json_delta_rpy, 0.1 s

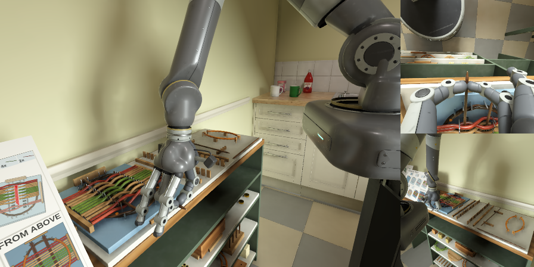R 474 73 47, 6 13 -99, 40 91 14, 0, tips 0 -13 158, 30 95 176, 0 9 161, -30 95 176. Base. Camera 309 518 390, 20 -93 -31, -98 -20 -4

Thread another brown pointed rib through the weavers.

{"arm": {"position": {"x": 9.2, "y": -3.7, "z": -0.8}}}
